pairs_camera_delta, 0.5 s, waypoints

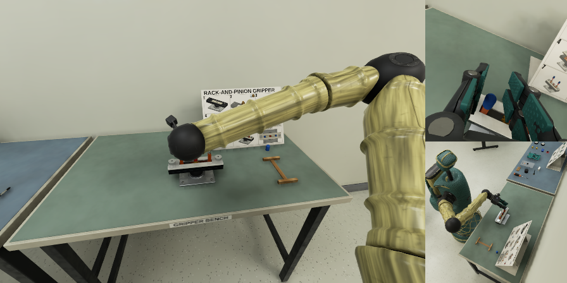R -121 7 611, -27 2 96, 95 -18 27, 34. Head -14 32. Camera 488, 0 -85 -53

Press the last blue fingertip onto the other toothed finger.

position x=+81 y=-37 z=+19 rotation rx=-0.6 ry=+1.5 rz=+0.9 grip=+11
